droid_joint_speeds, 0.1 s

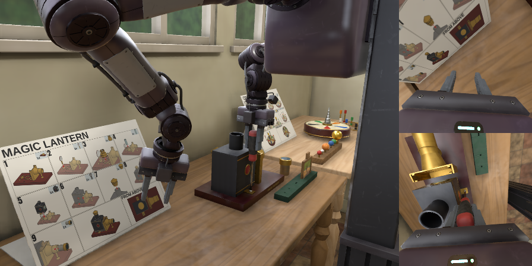R joints 66 59 -100 128 -70 -27 72, 286 -186 988, -1 4 -100, -99 12 1, 29. L joints 63 60 -112 121 -37 -46 -94, 350 200 934, 32 -2 -95, -67 -71 -21, 44. Torso joints 921. Base. Camera -179 750 1292, 57 -78 -25, -81 -59 2

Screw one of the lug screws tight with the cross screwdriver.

[0.07, -0.06, -0.05, -0.05, -0.04, 0.08, -1.67, 1.00, 0.00, 0.00, 0.00, 0.00, 0.00, 0.00, 0.00, 0.60, 0.000, 0.000, 0.000, 0.00]
